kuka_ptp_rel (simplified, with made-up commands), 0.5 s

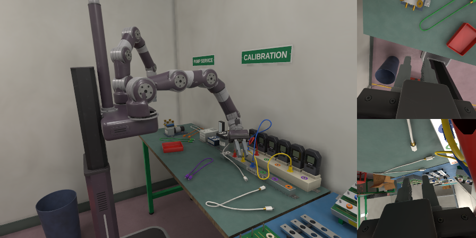R joints -3 80 -2 70 133 -68 148, 488 -318 113, -30 -70 -65, 92 -39 -1, 23. L joints 42 1 30 110 0 38 -36, 295 396 303, 0 0 -100, 10 -99 0, 23. Torso joints 820. Base. Camera -150 -1020 533, 40 88 -25, 91 -42 -5

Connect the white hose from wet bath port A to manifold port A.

R: PTP_REL {A1 0.00, A2 8.16, A3 -0.32, A4 -8.34, A5 0.15, A6 -0.35, A7 -0.40}
L: PTP_REL {A1 -0.03, A2 0.05, A3 -0.01, A4 -0.05, A5 -0.01, A6 0.02, A7 0.04}
